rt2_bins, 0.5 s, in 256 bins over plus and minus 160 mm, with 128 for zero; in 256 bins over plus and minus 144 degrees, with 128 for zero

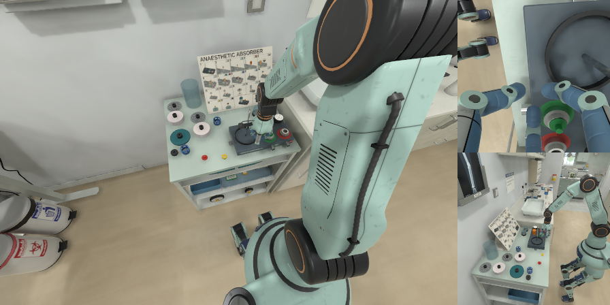R 388 -90 103, 0 -2 -100, 79 -62 1, 23, tips 0 -20 147, 17 10 146, -17 10 146. Base. Head -20 59. Camera 38 187 681, 49 -18 -86, -34 -94 0

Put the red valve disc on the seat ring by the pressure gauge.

0 135 227 120 128 128 128 213 128 128 128 128 128 128 128 128 128 128 128 128 128 128
